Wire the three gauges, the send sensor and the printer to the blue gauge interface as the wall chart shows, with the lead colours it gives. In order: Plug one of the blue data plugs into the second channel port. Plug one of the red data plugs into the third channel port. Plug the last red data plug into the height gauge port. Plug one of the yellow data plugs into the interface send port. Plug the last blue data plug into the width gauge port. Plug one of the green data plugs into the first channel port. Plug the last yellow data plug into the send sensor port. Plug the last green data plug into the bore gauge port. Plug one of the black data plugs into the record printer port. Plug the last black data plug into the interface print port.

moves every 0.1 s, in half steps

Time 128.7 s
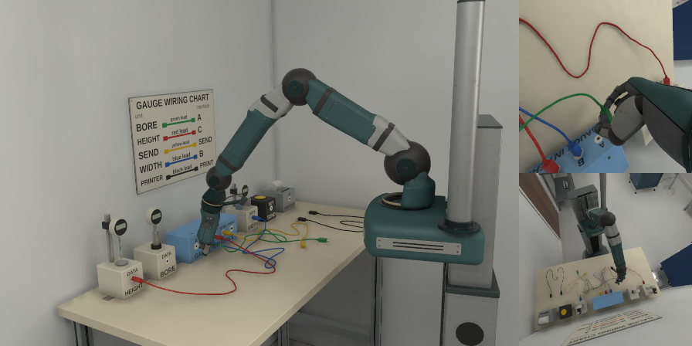C513 R456642620487573567469561427003t517534606i520561608m506545563e528519587

R459554506
R472542512
R481530510
R491516504t504520487i503481488
R498506501500500500500t504518489i502483490m500501499
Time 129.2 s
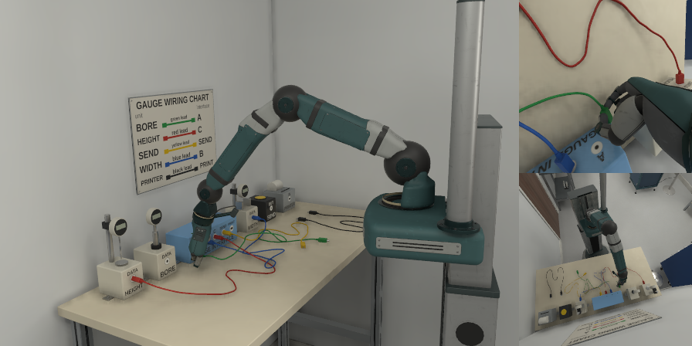C513 R451650622486573567470561427004t518534607i518561608m506545563e522530589

Rt503514492i502487493m500501498
Rt502510494i502491495
hold
Rm500500501
hold
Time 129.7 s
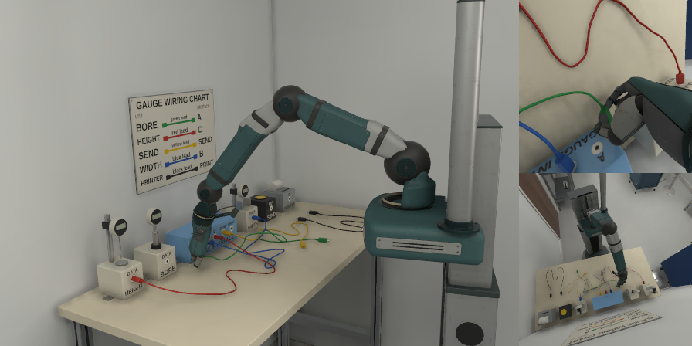C513 R451650622486573567470562427004t518534606i519560607m506546562e522530589

hold
R505496514501504502500
R512492528500508506500
R518490537502510507500
R517490541502510507500
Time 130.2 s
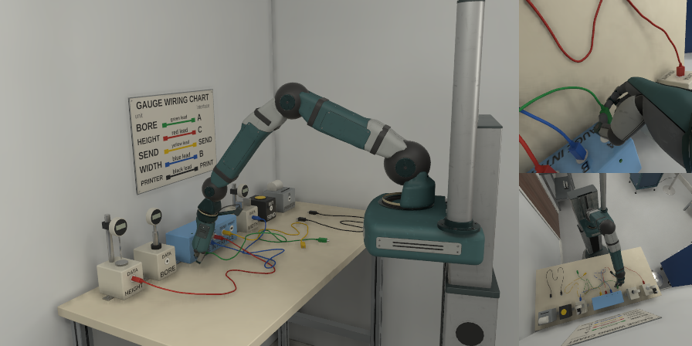C513 R453649628487572568464561429004t518534606i519560607m506546562e524529591

R506492534500508506500
R496494526501506504500
R494498515
R494500507
R495500505
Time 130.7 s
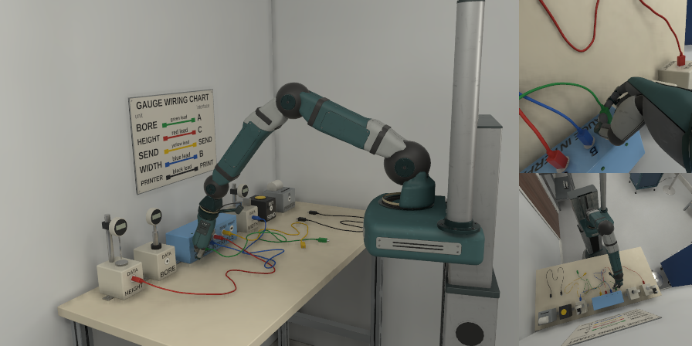C513 R453648632488571569460560431004t518534606i519560607m506546562e525529593

R493498504
R493498504
R493498504t501512494i501489495
Rt501514492i502487493
R495500503t501516491i503485492
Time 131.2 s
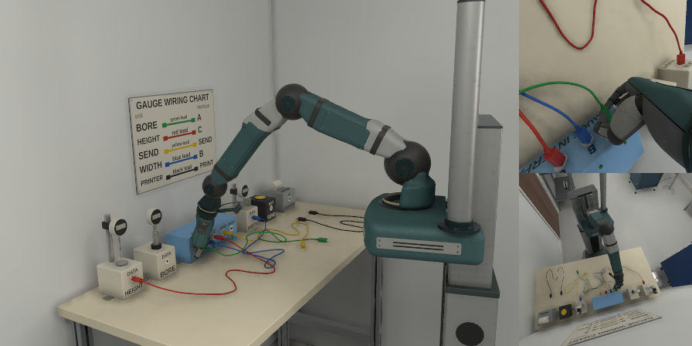C513 R452648633488571569460560431004t520534606i518561608m506546562e524529593

Rt501518490i504483490
Rt501520488i504481488
Rt501521487i504481487
R495498503
R493498504
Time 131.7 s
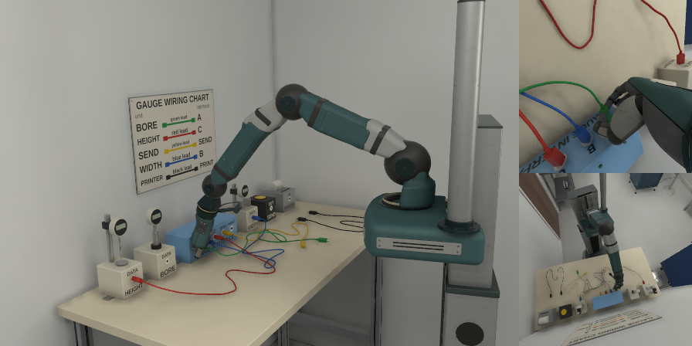C513 R452647633488571569460560431004t520534606i519561608m506546562e524530593

R490500506
R485498511
R481498512500502500500
R476498513
R476496515
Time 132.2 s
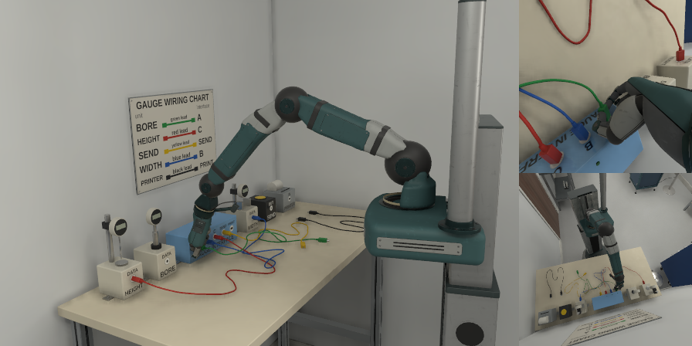C513 R449647634489571569460560431004t522534606i519561607m506546562e523531594

R480498514
R481496510
hold
hold
hold
R490498506
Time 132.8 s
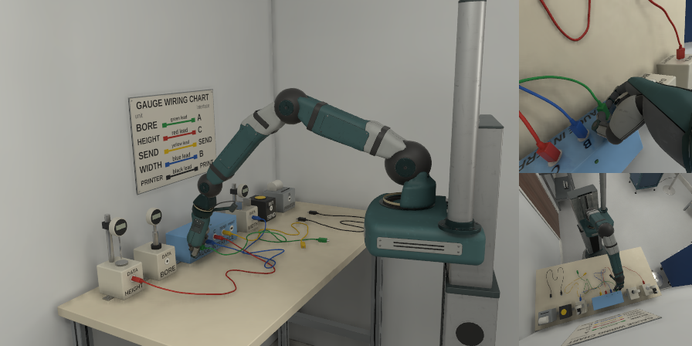C513 R449647635489571569460560431004t523534606i519560607m506546562e523533594

R495498505
R498498501
R502500500
R502500499
R505500497500500500500
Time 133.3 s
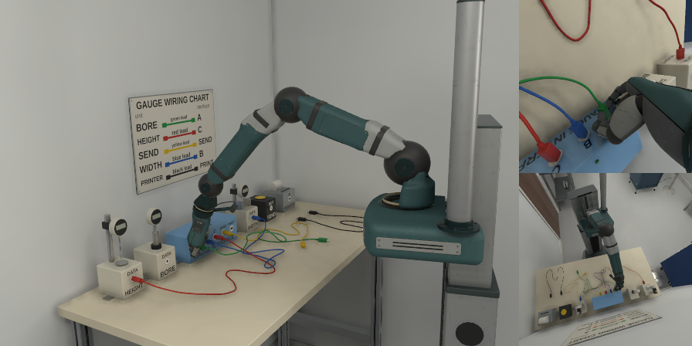C513 R449647635488571569460560431004t522534606i519561608m506546562e523532594

Rt498518490i502483490
Rt498514492i502487492m500500499
Rt499515491i502486491
Rt499517490i501484490
R500502498t500519488i500482488m500500501
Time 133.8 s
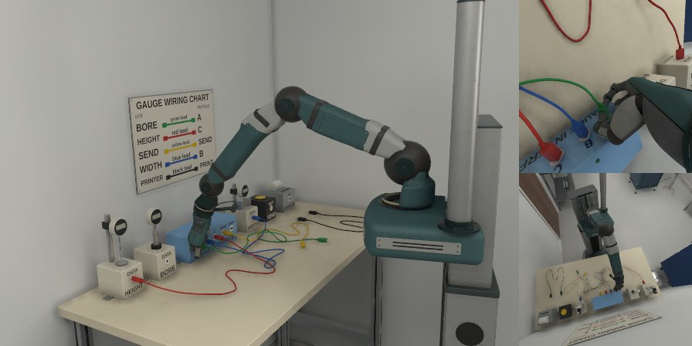C513 R449647635489571569459560431004t519534606i522560608m506546562e524531594

Rt501521486i499481486
R496500499
R493496502
R493494504t501512494i502489494
Rt499500500i501500500
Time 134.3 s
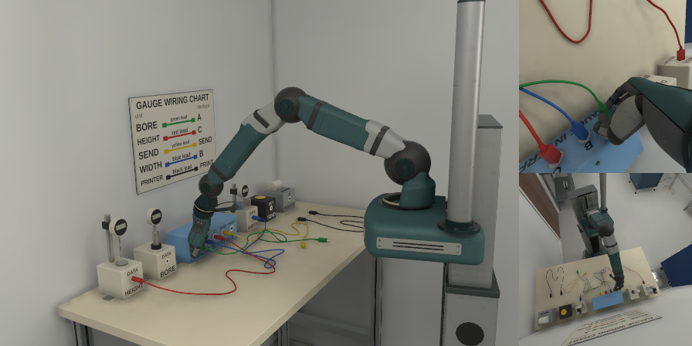C513 R449647634489571569460560431004t520534607i518560608m506546563e523532594

Rt499498500i500502500
Rt499495501i500504500
Rt499495500i500504500
hold
Ri500502500m500499504
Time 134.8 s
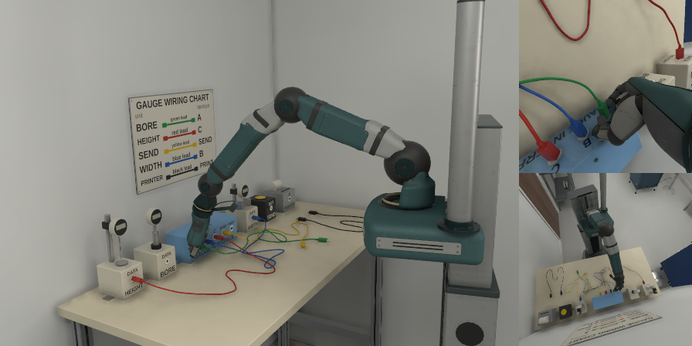C513 R448647635488571569460560431012t519529607i518565608m506546563e523532594

Rt499499500i499501500m500498507
R501498496m500498507
R502490490500498500500m500499507
R504480483m500500505
R508472475500496500500
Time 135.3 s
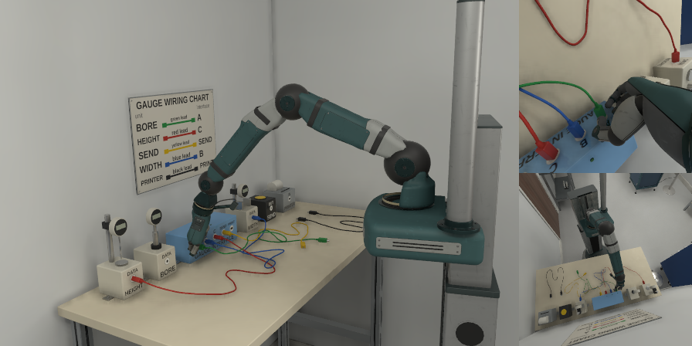C513 R449644632488571569460560431012t518528607i518566608m506543573e524529593

R520470470500496500500t499500500
R533466465500496500500
R542466465
R543468467500498500500
R540472471500498498500
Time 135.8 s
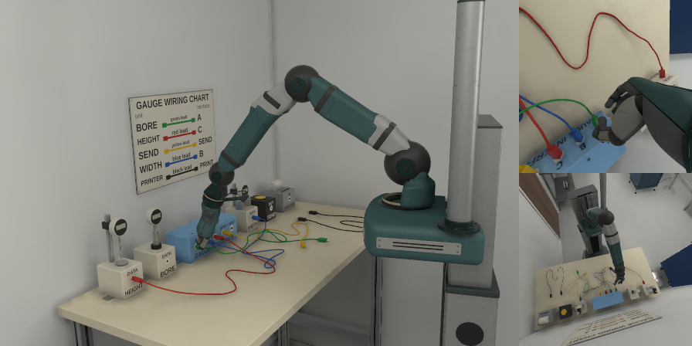C513 R458636623485571569462560430012t517528607i518566608m506544574e530517588

R532478477499498498500
R522486485
R512494495
R502498500500500500500
hold
hold
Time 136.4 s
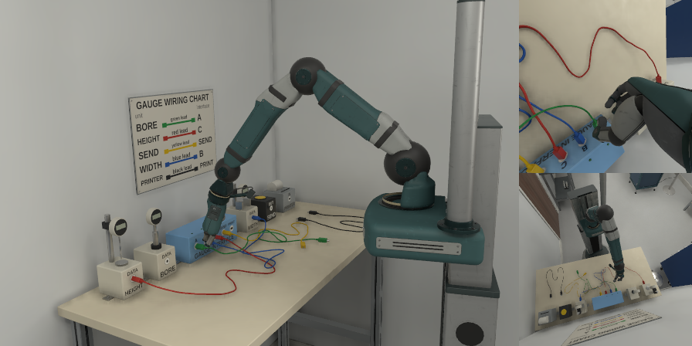C513 R462633621485571569463560429012t517528607i518566608m506544574e534512586

R511500507500506502500t499495500i499505500
R525500515499514506500
R540500522498522510500t500496500
R550498529495528511500
R563498536495536513500
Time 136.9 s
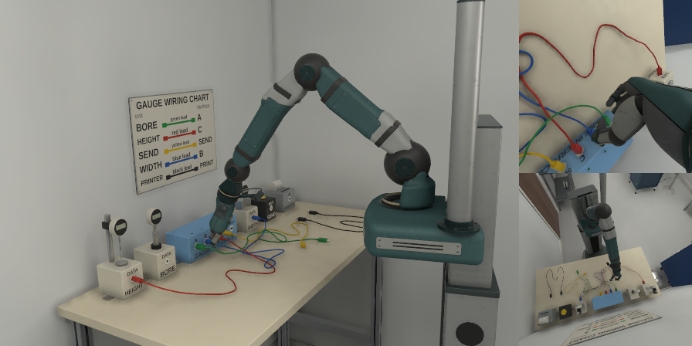C513 R469633625491572569450556434019t517523607i517571608m506544574e537509588

R575498545494542515500
R581498549493544519500
R583498549493546519500
R584500552493548519500
R584500552495548521500
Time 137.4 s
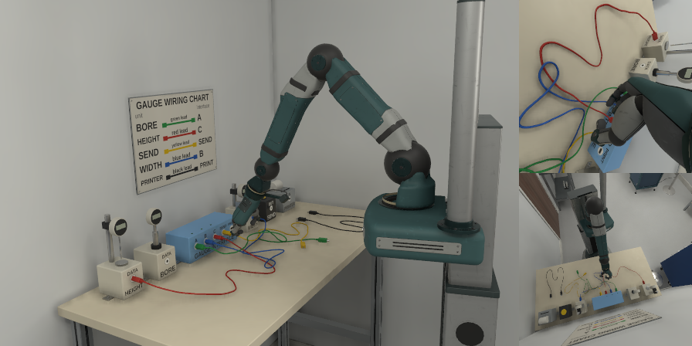C513 R490633637506576565420542458019t517523607i517571608m506544574e547504593

R584500552495548521500
R584500552495548521500
R582500551495548521500
R584504552495548521500
R584514552497546522500
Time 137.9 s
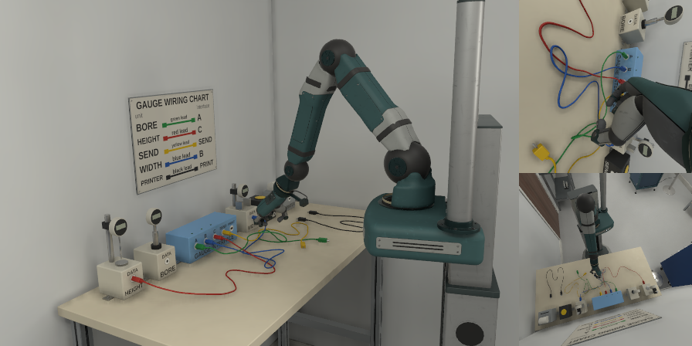C513 R512633649517582555403523496019t517523607i517571608m506544574e556501600

R583526549497546522500
R577540548499542520500
R570548542500538518500
R559550535500532516500
R547544528501526515500
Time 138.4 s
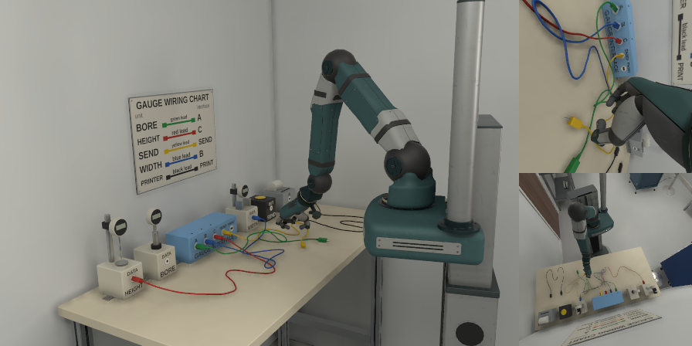C513 R530644659520586547405505532019t517523607i517571608m506544574e559509614

R534532521500518510500
R525522515500512506500
R517512508
R505504503500502500500
R502500500
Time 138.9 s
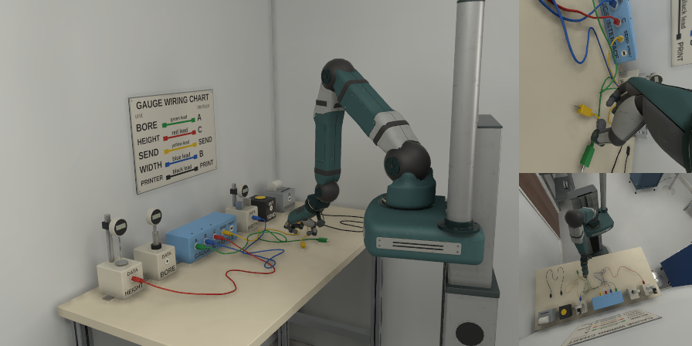C513 R535649662520587545409500541019t517523607i517571608m506544574e559514620

R500500500500500500500
hold
R500500500
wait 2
R500512500
R500526500
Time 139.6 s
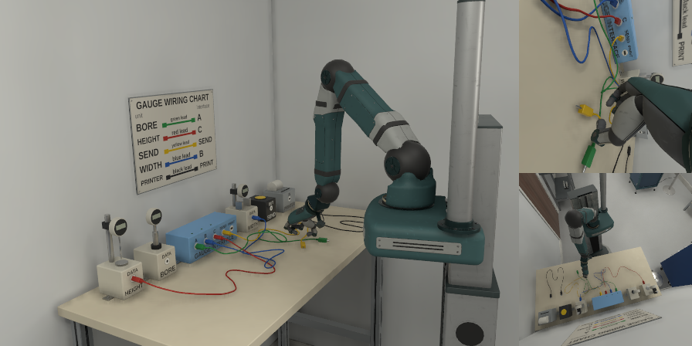C513 R535651662520587544409500541019t517523607i517571608m506544574e559515620

R500536500
R500538500
R500534498
R499526498t501505500i501495500
R498514500
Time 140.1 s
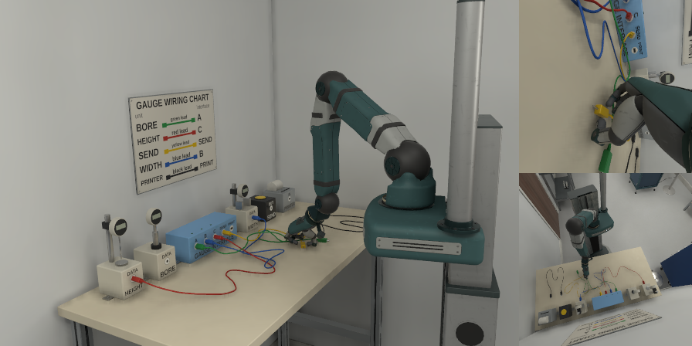C513 R535659662520587544409500541016t517525607i517569608m506544574e556523625

Ri501495500
Ri500496500
hold
Rt500502500
Rt500501499i501497499
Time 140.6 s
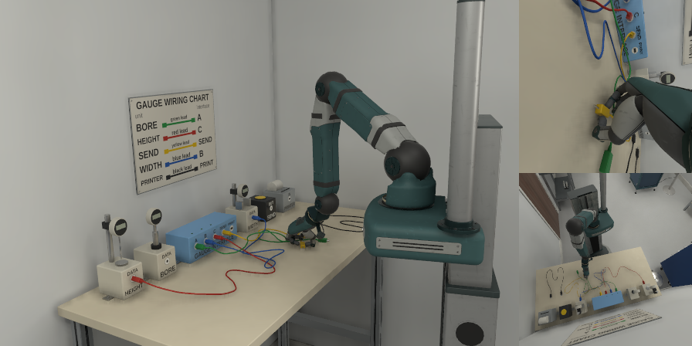C513 R535659662520587545409500541010t518529607i518564608m506544574e555523625

Rt500506497i501492497m500500497
R500500500498502501500
R502500500485516509500t500504499m500500497
R501500502473532516500t500499501i500500501m500500497
R501500502466542520500m500500497
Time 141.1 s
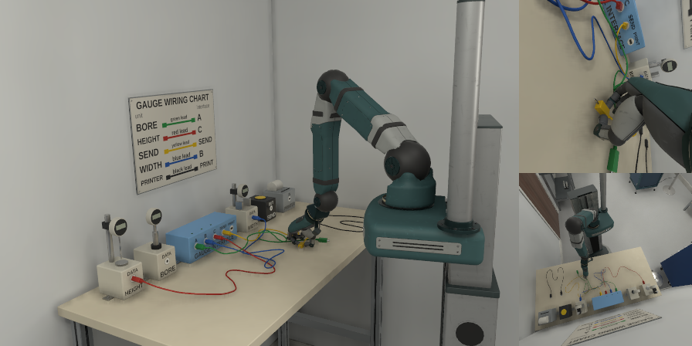C513 R535659662519593530416499555006t517531606i518560607m506544569e556522625

R501500502467548525500m500500497
R502500500470552528500m500500499
R504500501472554530500m500500502
R504500501475556533500m500500503
R504500501479558534500m500500503
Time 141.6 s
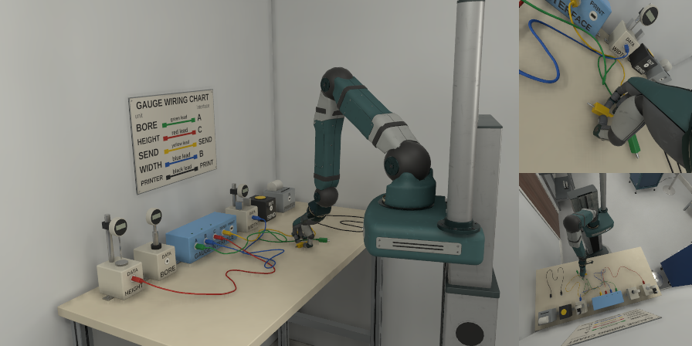C513 R535660661499600500452500588006t517531606i518560607m506543570e559520625

R502502499483556537500m500500502
R502502499486554538500m500500502
R502502499490550539500
R502502499494548540500
R502502499498544541500
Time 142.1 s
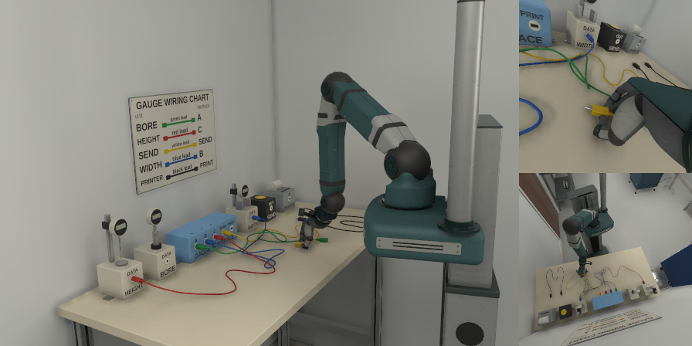C513 R534660660463593498496500600006t517531606i518560608m506543572e560523628

R502502499501538539500t500502499i500498499
R502500500502522525500t501509497i501492496m500500499
Rt502516492i503485491m500500497
Rt502518491i503483490
R500500500500500500500t502519490i504483490m500500497
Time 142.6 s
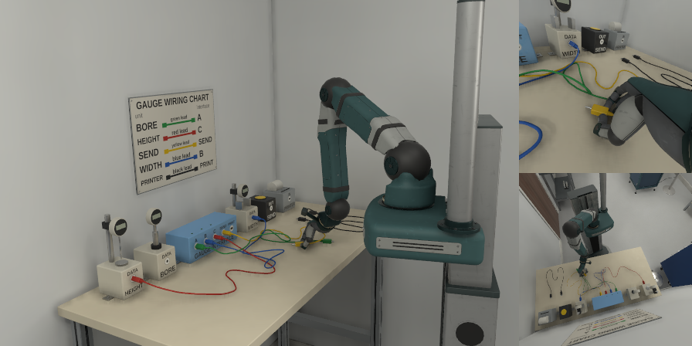C513 R534659660450587505510500600004t518532606i520559607m506543569e559528631

R500490500i503482490m500500497
R500480500m500500497
R500464500i504482489m500500497
R500454500t502520488i504482488m500500497
R500452500
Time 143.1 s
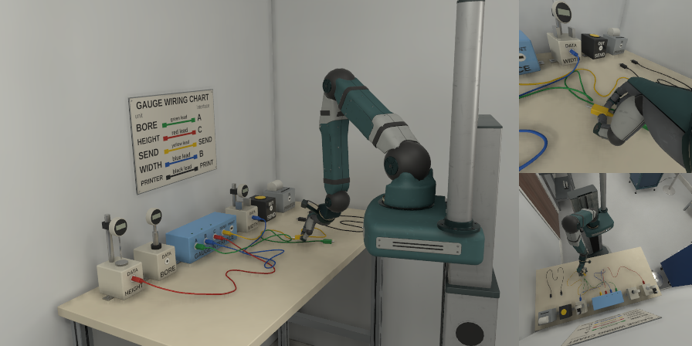C513 R534652660450587505510500599004t519532607i518559608m507544565e561521627

R500458500
R500474500t501521487i504481487m500501499
Rt501521486
Rt501522486i504480486m500501499
hold
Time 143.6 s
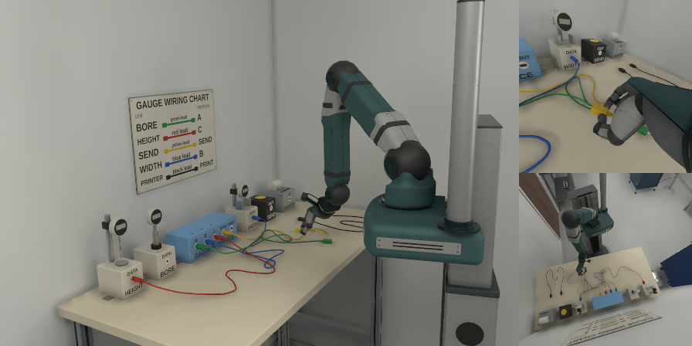C513 R534647660450587505510500600004t519533607i519559608m506545563e563515623

R500498502
R499492512498502501500
R498482524496506501500
R497472538493508502500
R496464549493512504500
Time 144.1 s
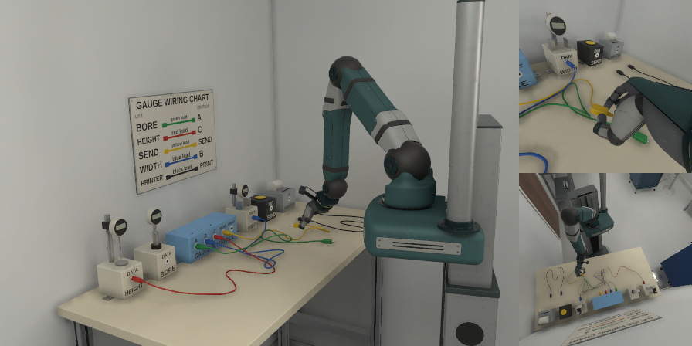C513 R533643666449586504514504599004t519533607i519559608m506545563e565512622

R496458567490516506500
R497460580488518505500
R494468589486520507500
R495478596486522507500
R494488598486522507500
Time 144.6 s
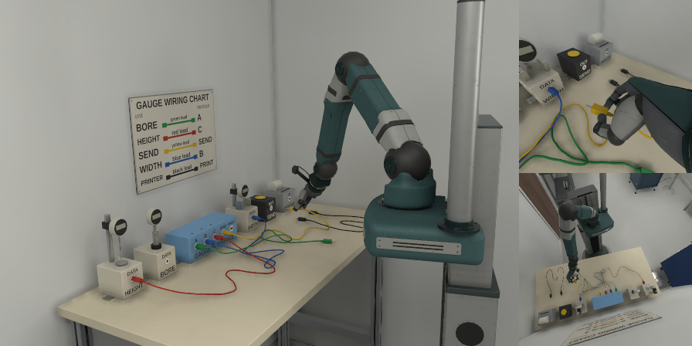C513 R531635688445583504531516594004t519533607i519559608m506545563e570509621

R496494598486520507500
R496500598486520507500
R496504598488520507500
R496508598488520507500
R494512598488520507500
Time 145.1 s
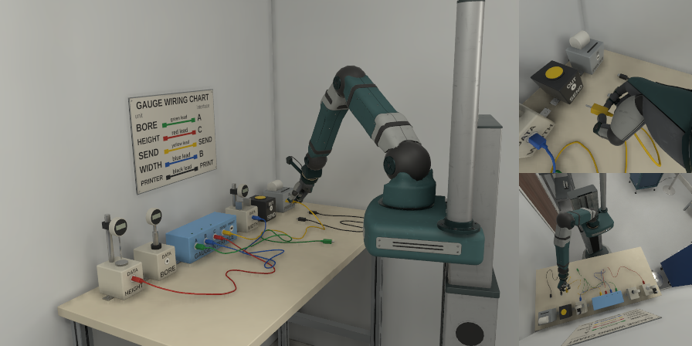C513 R528636713440580504546530584004t519533607i519559608m506545563e570519629

R489526588490516506500
R479540575493510504500
R474548553
R473548533
R477540517502498500500
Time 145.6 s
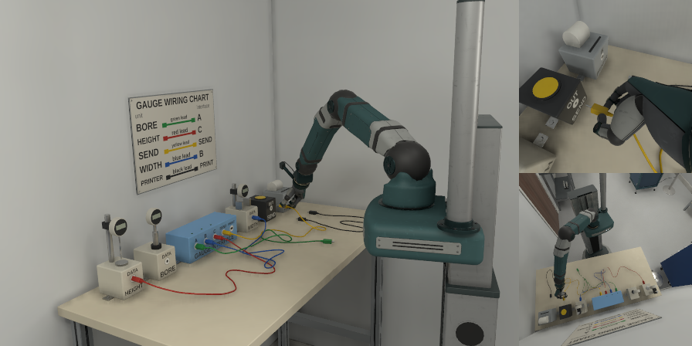C513 R522646728439579503550536579004t519533607i519559608m506545563e566537639

R483528510
R492514506
hold
hold
R500500498
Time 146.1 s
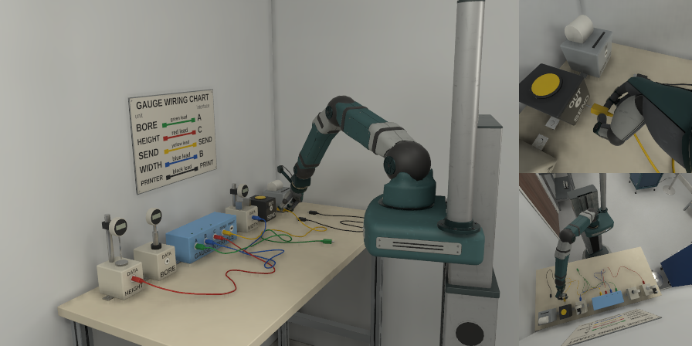C513 R521649729438579503549535579004t519533607i519559608m506545563e565542640

hold
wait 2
R493500504500500500500
R487500509498500500500
R487500509
R490500508
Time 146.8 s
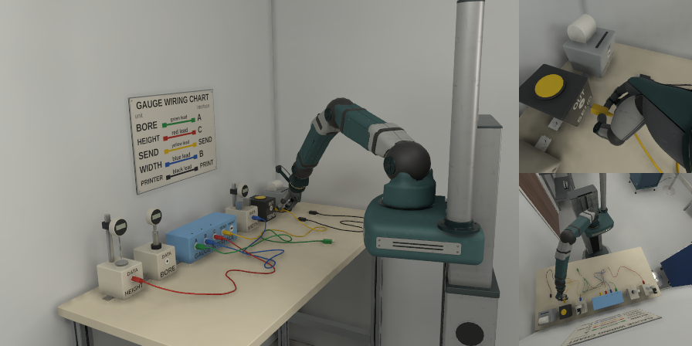C513 R519649731438579502549536579004t519533607i519559608m506545563e564544640

R493500504500500500500
R493500504
R493500502
R493500502
R495498505500500500500
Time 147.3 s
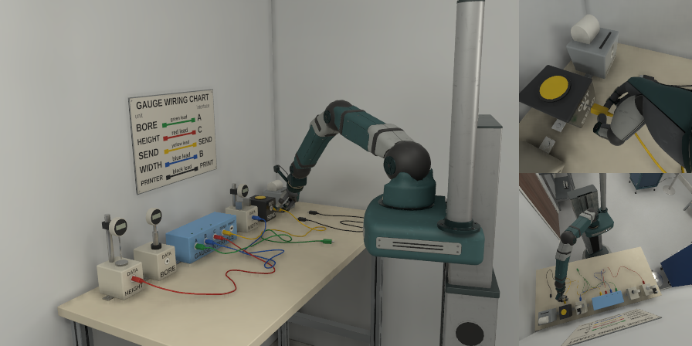C513 R517649732438579502549536579004t519533607i519559608m506545563e564545641

R495498505
hold
hold
hold
R495498505
R492498506500498500500
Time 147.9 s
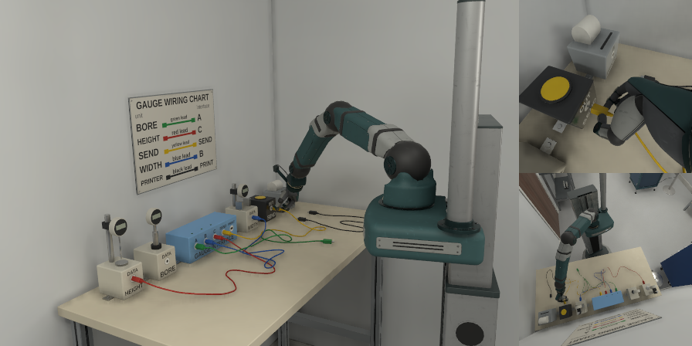C513 R516649732438579502549537579004t519533607i519559608m506545563e563546641

R487496509
R485496511
R483496512500498500500
R480496514
R480496514502498500500
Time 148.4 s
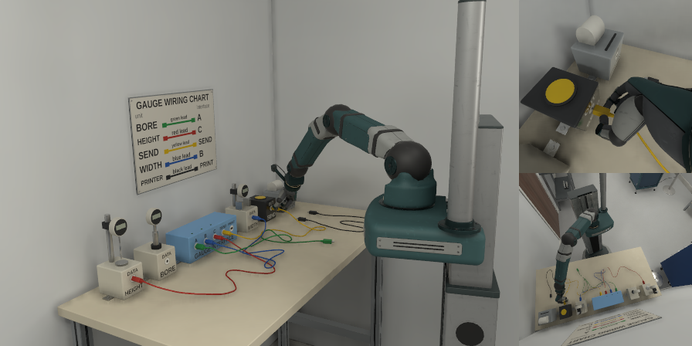C513 R515649734439579501548537579004t515533607i519559608m506545563e563549641

R482496514
R484496513
hold
hold
hold
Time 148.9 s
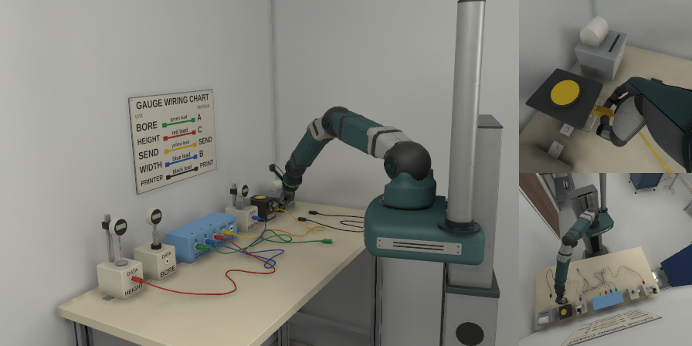C513 R513649735438579501548537580004t514533607i519559608m506545563e562550641

hold
R495496505
R496498501
R498498500
R500500498
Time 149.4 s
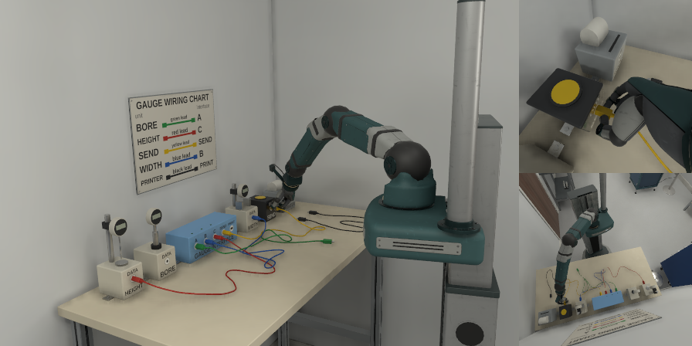C513 R513648734438579501548536580004t515533607i519559608m506545563e562549641

hold
R502500499
hold
hold
R498500500
R496498501t503517491i503484490
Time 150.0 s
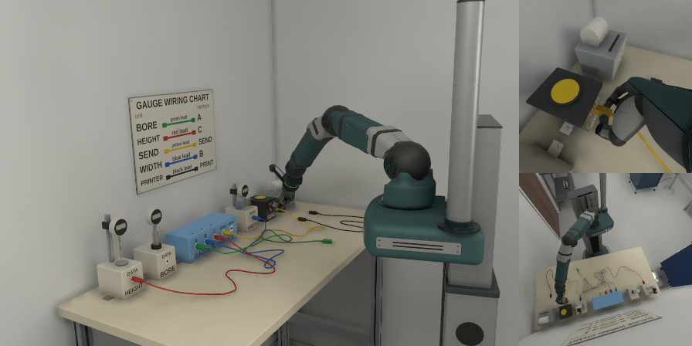C513 R513649734438579501548536580004t516533607i519559608m506545563e562549641

Rt501506497i501494497
Rt500499500i500501500
Rt500496500i500503500
Rt500494501i500505500
Rt501493501i499507499m500499505
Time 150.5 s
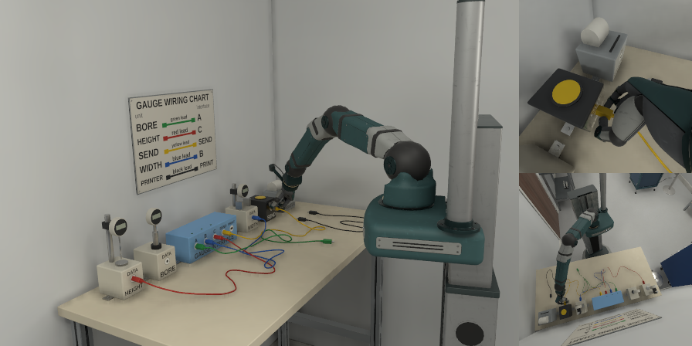C513 R512648734438579501548536580011t515528607i518563609m506545563e562549641

Rt502498500i500505499m500498507
Rt502500499i499502499m500499509
R502500500
R506494501m500501504
R513486499500502500500
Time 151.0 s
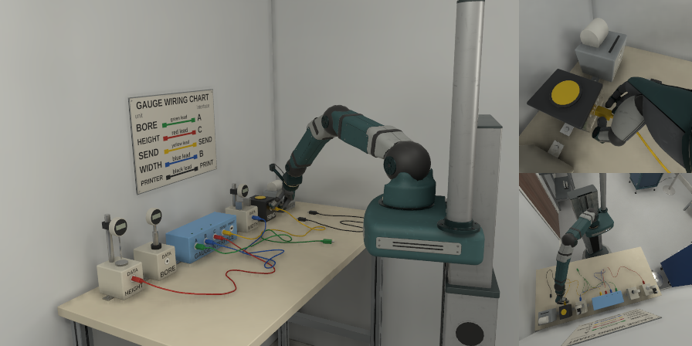C513 R513648735438579501548536580013t517527606i517567608m507543573e562549641

R519474497
R528468495500504500500
R538466487500504500500m500500501
R546466481500506500500
R547466475498506500500
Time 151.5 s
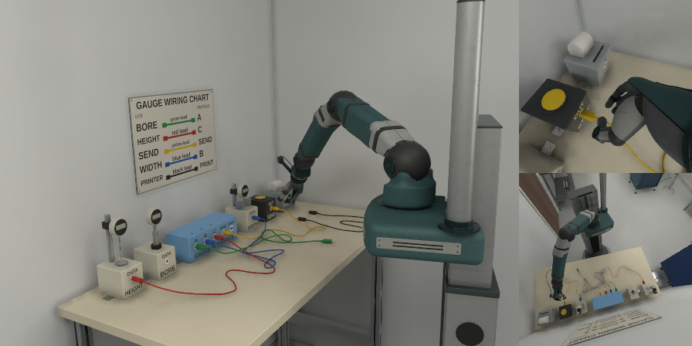C513 R523639732438578504551536578013t517527606i517567608m507544574e566538639

R544470474498506500500
R537476476
R529482482500502500500
R517490490
hold
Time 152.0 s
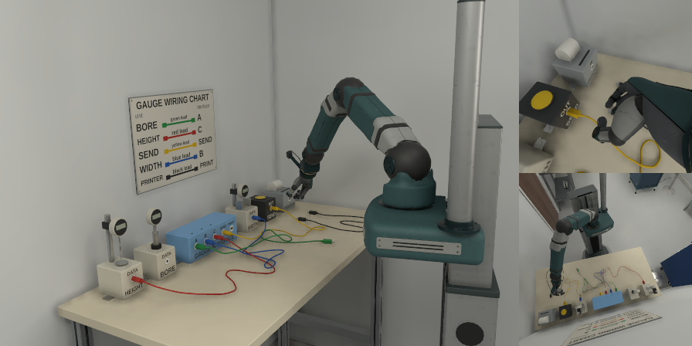C513 R530635727438579506553536577013t517527606i517567608m507544574e570528636

hold
hold
R500500498497494495500t500502500i500498500
R501498494496488491500t501504499i501496499m500500497
R503496488495480486500t500501500i500499500m499500500
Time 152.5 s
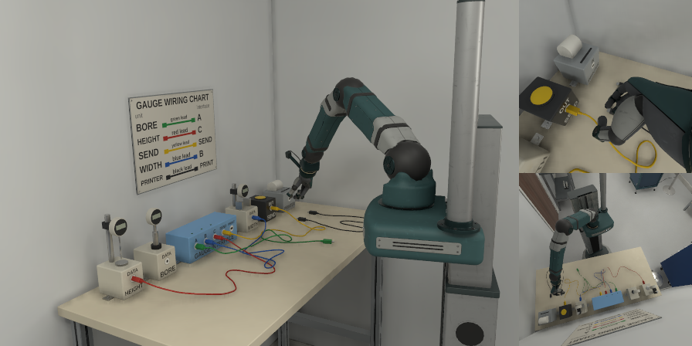C513 R530635726442581501550535579009t518530606i518564607m507544573e570528636

R502496484494474482500m500500501
R502496482491466477500
R503496478490458475500t500499500
R502496476488454474500
R502496476487452476500
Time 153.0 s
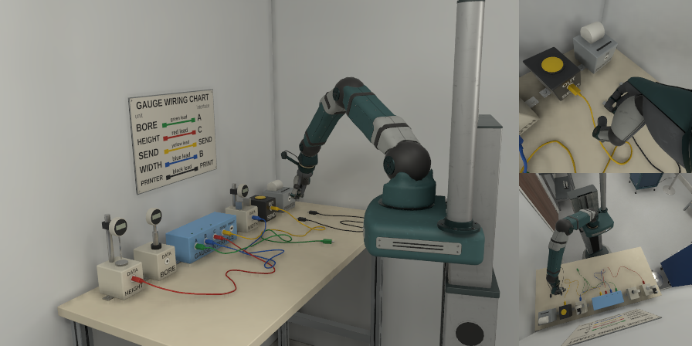C513 R532634720464590477528534590011t517529606i517565608m507544575e570528635

R502496476487452476500
R502496476487450478500
R502496474486450480500
R502498474486450482500
R502498474485450484500
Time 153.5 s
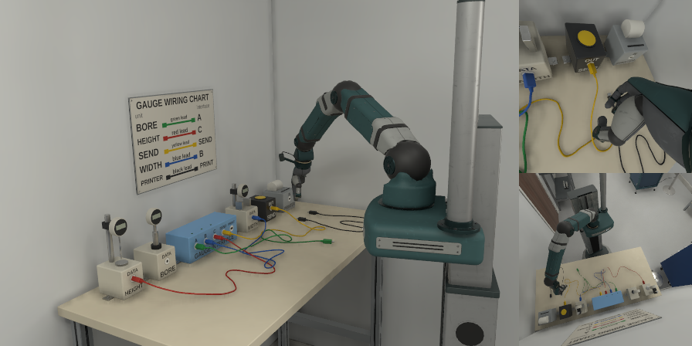C513 R534633712496590457493543590011t517528606i517565608m507544575e568530636

R502500474483448484500
R500500473483448485500
R501502471484450488500
R503500472484448490500
R503500470482448491500
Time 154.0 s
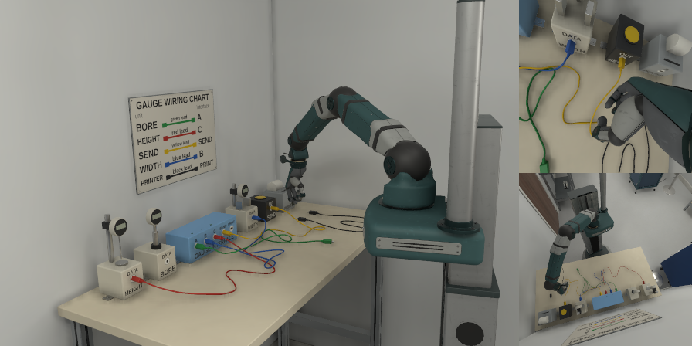C513 R536633705529582450460557571011t517528606i517565608m507544575e566535637

R503502472482448491500
R503502472481448493500
R503502470481448495500
R503502470480448497500
R505502470480450497500
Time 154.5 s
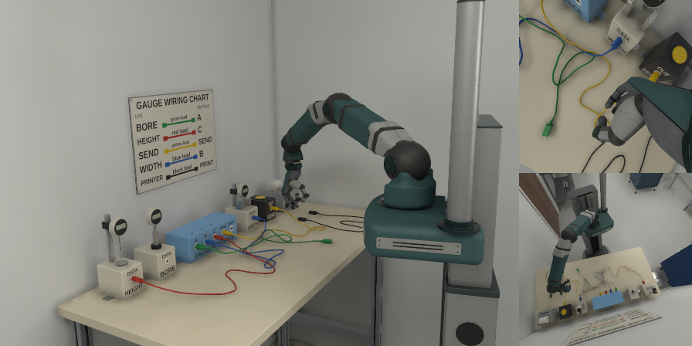C513 R538633697555572457437569535011t517528606i517565608m507544575e563539638

R505500470480450499500
R506500468479450501500
R506500468477450502500
R506502468477450502500
R508502469476450504500
